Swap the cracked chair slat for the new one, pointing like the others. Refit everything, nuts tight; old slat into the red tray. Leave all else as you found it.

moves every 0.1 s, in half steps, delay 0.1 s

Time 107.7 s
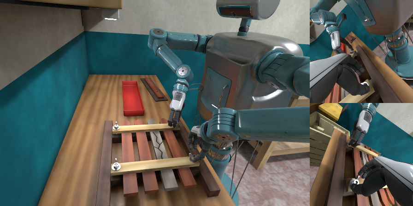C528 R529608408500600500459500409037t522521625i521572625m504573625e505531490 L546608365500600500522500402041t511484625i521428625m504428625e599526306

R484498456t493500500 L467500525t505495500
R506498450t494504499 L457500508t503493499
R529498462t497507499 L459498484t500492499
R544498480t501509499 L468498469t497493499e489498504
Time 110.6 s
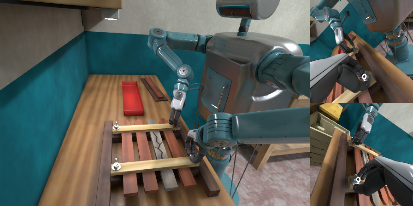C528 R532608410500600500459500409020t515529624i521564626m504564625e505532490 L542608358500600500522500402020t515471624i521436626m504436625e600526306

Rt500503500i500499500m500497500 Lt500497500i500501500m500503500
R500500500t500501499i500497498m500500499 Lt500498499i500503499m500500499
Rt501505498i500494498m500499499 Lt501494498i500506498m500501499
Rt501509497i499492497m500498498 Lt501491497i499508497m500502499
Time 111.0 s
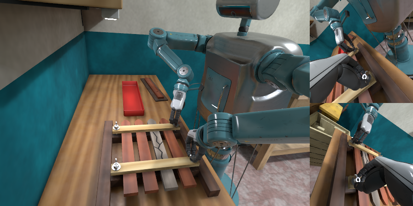C528 R532608410500600500459500409012t515533624i521561626m504558625e505532490 L542608358500600500522500402011t515467625i521440626m504442625e600526306

Rm500498499
R500500500500492500500i499492498 L500500500500494500500t501491497i499508497m500502499
R500500500500480500500 L500500500500480500500
R498498499500472500500 L501498498500470500500t502492498m500501500
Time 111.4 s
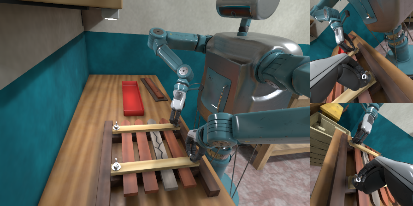C528 R532608410500600500461500408009t515534624i521560625m504556624e505531490 L542608358500600500524500403009t515465624i521440625m504444624e600526306

R498496499500468500500m500499500 L501496498500468500500
R500492500500466500500 L501492498500468500500
R500488500500466500500 L500488500500468500500
R499484502500476500500 L500484500500476500500
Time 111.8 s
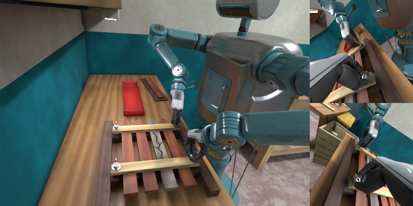C528 R532607410500600500483500401009t515534624i521560626m504556624e505526492 L542608358500600500545500411008t515465624i521440625m504445624e607528306

R498484506 L498486499500492500500
R493488517 L498490495500504500500
R487496531501502498500 L496494489500508500500
R479500548500504500500t502508498i500491497 L494498484500510500500
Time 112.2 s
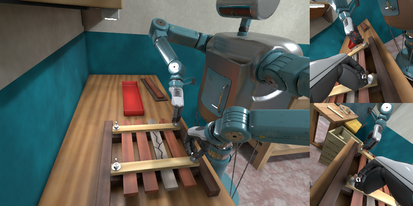C528 R531604413500600500494500400009t515534624i521560626m504555624e506520496 L542605357500600500552500415008t515465624i521440625m504445624e611531306

R473504562500508500500 L490502478498516499500
R466506575500510500500e507496579 L486504472498522499500
R462506584500510500500e514500595 L484506467500528500500
R465506581501510498500e518516599 L485506463500530500500
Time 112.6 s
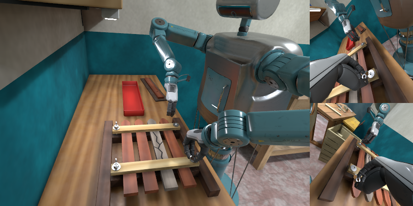C528 R525605425500600500489500401009t515534624i522559626m504555624e506520508 L540605353500600500543500410008t515465624i521440625m504445624e607528306

R470508570501508498500e521528592 L485506463500532500500
R476512557502508501500e520520570 L484504467500530500500
R481520544502506501500e516518544 L485506474500526500500
R487530531500506500500e512532533 L490510478499522502500
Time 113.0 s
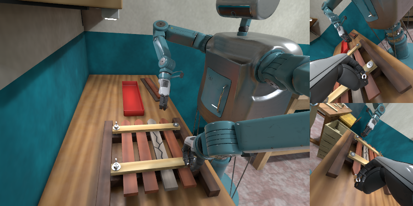C528 R519607440500600499482499402009t515534624i522559626m504555624e511524527 L536606345500600500521500402008t515465624i521440625m504445624e599525307

R489538521500506500500e509548525 L493514482499518502500
R494546515502506501500 L497518488498516499500
R498552506 L499522493498516499500
R498552499500504500500e503558503 L497522497500514500500
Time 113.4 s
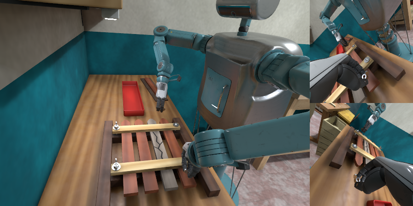C528 R517615445500600500478500402009t515534624i522559626m504555624e513533533 L535609341500600500507500400008t515465624i521440625m504445624e593525308

R501546498500504500500e507558505 L498520499500510500500
R499538502500504500500 L500516500500508500500
R499526502 L500512500500506500500
R501516498 L500508500500504500500
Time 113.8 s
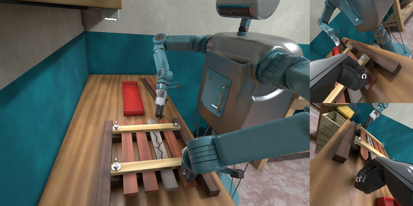C528 R516625446500600500475500403009t515534624i522559626m504555624e514545533 L534613341500600500498500400008t515465624i521440625m504445624e588526309

hold
R500502500
hold
hold
Rt501505499i499496499 Lt501496499i500504499
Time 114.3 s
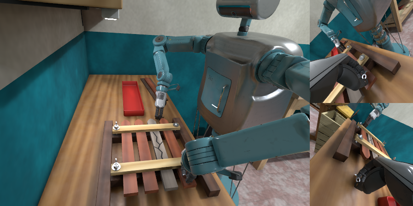C528 R516627445500600500475500403009t515534624i522559626m504555624e514545533 L534614341500600500496500400008t515466624i521440625m504445624e587527309

Rt500501500i500499500 Lt499500500i500501500
Rt500499500i500501500m500501500 Lt500501500i500499500m500499500
Rt500499500i500502500m500502500 Lt500502500i500498500m500498500
Rt500498500i500503500m500503500 Lt501502500i500497500m500497500
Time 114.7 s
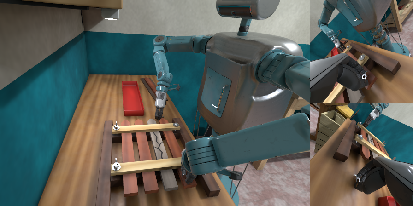C528 R516627445500600500475500403011t514532624i522559626m504556624e514545533 L534614341500600500496500400010t514467624i521440625m504444624e587527309

R500500500t500498500i500504500m500504500 Lt501503500i500496500m500496500
R500498500t501491500i500511500m500511501 L500498500t501510500i500490500m500489501
R500492500t501488500i500515500m500513502 L500492500t501515500i500485500m500486501
R500478500t501492500i500510500m500511501 L500480500t500511500i500490500
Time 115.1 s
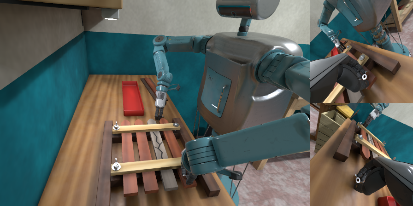C528 R516626445500600500475500403023t515527624i522566625m504563624e514545533 L534614341500600500496500400023t515473624i521433625m504437625e588526309

R500462500t500496500i500504500m500506501 L502470501500498500500t500504500i500497500
R500444500i500499500m500503500 L500462500500484500500
R498432499 L496460498500470500500m500499500
R496424498 L494462499500456500500
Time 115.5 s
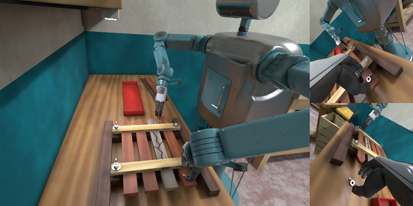C528 R516617445500600500475500403037t515521624i522573625m504572625e514540534 L534607341500600500504500400037t515480624i521427625m504428625e591525308

R494422498 L495466502500448500500
R493428495e504440500 L493470501500444500500
R493436495e506446501 L493470501500444500500
R493446495e506456501 L490470502502448501500
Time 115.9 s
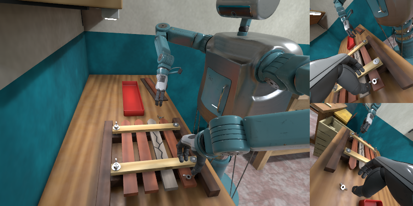C528 R515601445500600500475500403037t515521624i522573625m504572625e515527536 L533600341500600499542499409037t515479624i521427625m504428625e603525306

R494458498e506468501 L490470502502456501500
R496478498e504482502 L493482501500472500500
hold
R500500500
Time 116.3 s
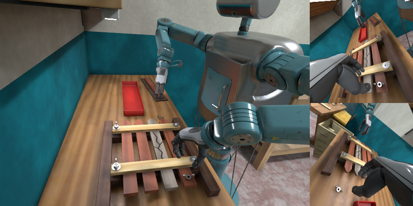C528 R514593444500600500475500403037t515521624i522573625m504572625e516520536 L531595342499600500564500423037t515479624i521427625m504428625e612528306

hold
hold
L501500498
L503498493500496500500
L504498486498492499500
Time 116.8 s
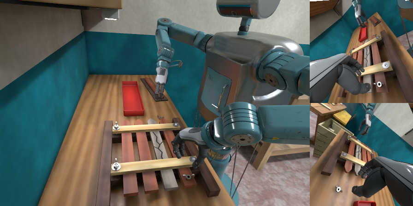C528 R514593444500600500475500403037t515521624i522573625m504572625e516520536 L531595341500600500565500424037t515479624i521427625m504428625e613529306

L506498481499490497500
L508498477499488497500
L506498476498486499500e525540502
L504500480500484500500e524550506
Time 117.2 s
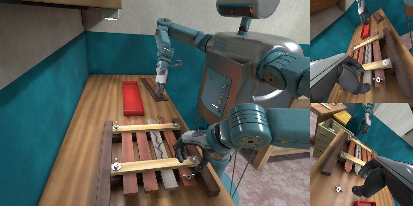C528 R514593444500600500475500403037t515521624i522573625m504572625e516520536 L533594337501600499571499429037t515479624i521427625m504428625e616533306

L499502487501482498500e515550506
L492502492501482498500e503564508
L485502500501482498500e493570510
L476502509503484499500e478564510
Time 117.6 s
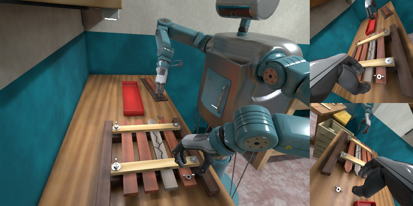C528 R514593444500600500475500403037t515521624i522573625m504572625e516520536 L531595334502600500580498441037t515479624i521427625m504428625e619549308

L470500515502488501500e474560510
R498500499 L463494519499490502500e465554511
L465490522499490502500e458546512
L466488524499492502500e458538512
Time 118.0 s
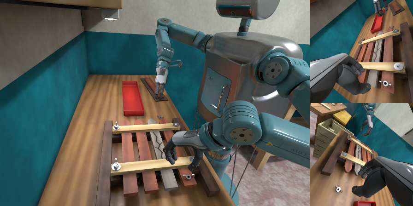C528 R514593444500600500475500403037t515521624i522573625m504572625e516520536 L525594338502600501585499447037t515479624i521427625m504428625e613558310

L466486523499494502500e461528509
L472488519499496502500e466518507
L481492514499496502500e476512505
L491494507e488508503
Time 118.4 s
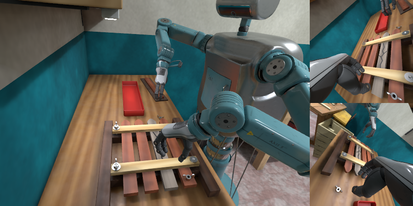C528 R514593444500600500475500403037t515521624i522573625m504572625e516520536 L519592342501600500587500451037t515479624i521427625m504428625e605565312

L497496503e495502502
hold
hold
L500502500
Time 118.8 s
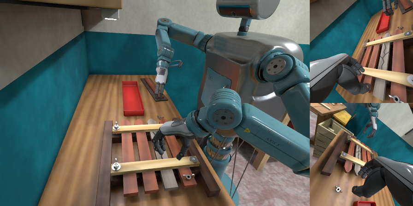C528 R514593444500600500475500403037t515521624i522573625m504572625e516520536 L518591343500600500587500451037t515479624i521427625m504428625e603565312

hold
hold
R500500500498502499500
R502500496498504495500
R504498491497508488500
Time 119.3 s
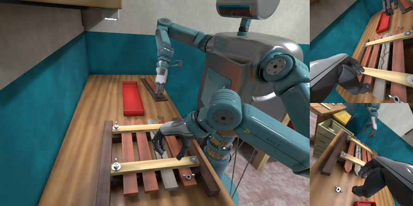C528 R514593444500600500475500403037t515521624i522573625m504572625e516520536 L518591343500600500587500451037t515479624i521427625m504428625e603565312

R505496483495514481500e494498489
R508494475492520473500e493498486
R507490468489528465500e492498483
R508484460488534458500e490500483
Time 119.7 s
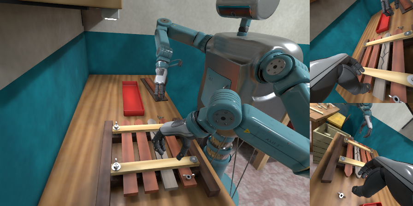C528 R516592439517598494463501407037t515521624i522573625m504572625e514520533 L518591343500600500587500451037t515479624i521427625m504428625e603565312

R505478452486540451500e489500476
R501470442483546443500e488502477
R496462433480552435500e487504475
R488456427479556428500e487502470
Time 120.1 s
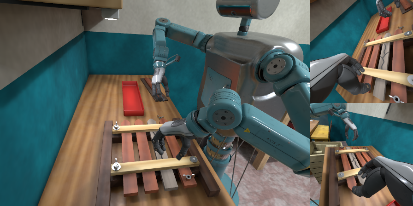C528 R518586427549583473437511423037t515521624i522573625m504572625e512521528 L518591343500600500587500451037t515479624i521427625m504428625e603566312

R475446422477560421500e486502466
R462438416475564415500e485508463
R446432414474568408500e485508459
R427428416472572403500
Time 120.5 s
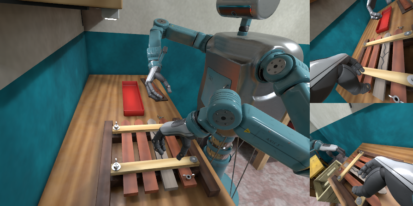C528 R514574411566545440425539447037t515521624i522573625m504572625e509521522 L518591343500600500587500451037t515479624i521427625m504428625e603566312

R412428421470574398500
R399432431468574393500
R386440442463574388500
R376452455459574387500
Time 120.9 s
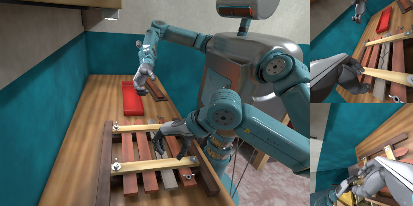C528 R495557393534486407451582470037t515521624i522573625m504572625e506523512 L518591343500600500587500451037t515479624i521427625m504428625e603566312

R372468469456574383500
R375484481452574384500
R383502493449574385500
R395520505447572386500
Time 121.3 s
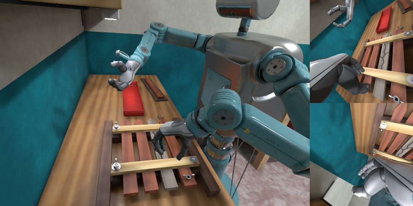C528 R464548386456460420508587452037t515521624i522573625m504572625e505526501 L518591343500600500587500451037t515479624i521427625m504428625e603566312

R412536512445570389500e502510451
R430550516444570391500e503510451
R449558517445570396500e504512454
R469566517446568403500e505516459
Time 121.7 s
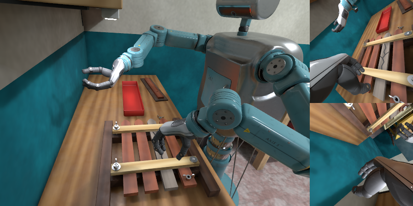C528 R441558390403507475526533409037t515521624i522573625m504572625e505529488 L518591343500600500587500451037t515479624i521427625m504428625e603566312

R486566513448568408500e507514457
R501566509450566413500e508512460
R515562506456564420500e509512465
R523558503460560426500e507512468
